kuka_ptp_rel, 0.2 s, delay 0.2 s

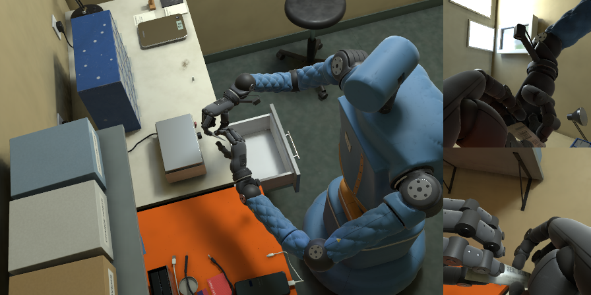R joints 32 36 -6 121 52 -52 22, 599 -208 643, 44 57 -70, 80 10 59, 6, tips 16 30 108, 25 58 109, 6 45 63, -13 42 57. L joints 79 14 -89 81 45 32 -18, 568 -177 654, 54 -84 -10, 50 42 -76, 26, tips 17 -26 124, 25 -68 125, 6 -68 124, -14 -68 121. Torso joints 241. Camera 645 697 1946, -4 -54 -84, -97 23 -10

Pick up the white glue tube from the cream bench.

R: PTP_REL {A1 0.09, A2 -0.01, A3 -0.03, A4 -0.05, A5 0.01, A6 -0.03, A7 0.01}
R: GRIP(0.0)
L: GRIP(19.9)
L: SET_thumb({thumb_x -0.1, thumb_y -5.2, thumb_z 0.0})
L: SET_index({index_x 0.1, index_y 4.0, index_z 0.4})
L: SET_middle({middle_x 0.0, middle_y 3.7, middle_z -0.1})
L: SET_ring({ring_x 0.4, ring_y 3.9, ring_z 0.0})
